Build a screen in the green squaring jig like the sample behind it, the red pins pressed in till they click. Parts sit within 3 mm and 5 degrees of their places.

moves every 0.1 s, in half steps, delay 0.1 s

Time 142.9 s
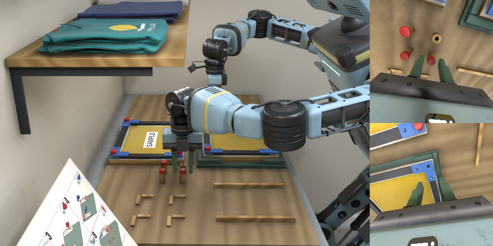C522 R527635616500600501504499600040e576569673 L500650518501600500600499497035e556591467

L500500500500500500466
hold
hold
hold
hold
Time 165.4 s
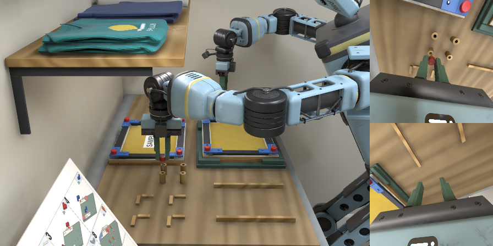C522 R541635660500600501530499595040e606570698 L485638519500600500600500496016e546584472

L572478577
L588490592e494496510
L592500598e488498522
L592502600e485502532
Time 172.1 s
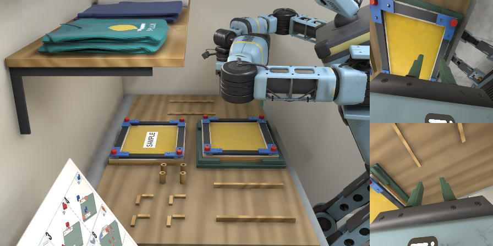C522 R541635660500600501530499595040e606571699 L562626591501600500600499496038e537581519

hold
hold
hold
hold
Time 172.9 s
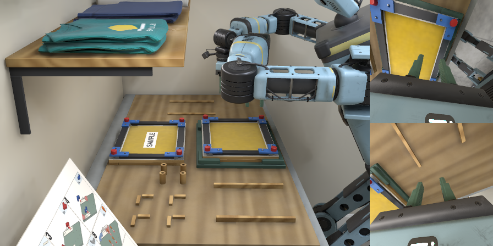C522 R541635660500600501530499595040e606571698 L562626591501600500600499496038e537581519

done
